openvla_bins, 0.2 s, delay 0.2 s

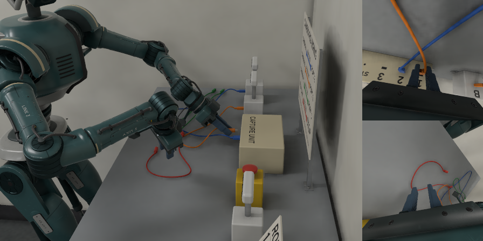R -41 85 1294, 2 57 82, -53 -69 49, 26. L 158 33 1525, 74 65 17, 18 -43 88, 16. Base. Camera 1587, -5 -90 -43

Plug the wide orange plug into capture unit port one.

128 128 128 128 128 128 60 132 127 127 128 128 128 0 128 128 128
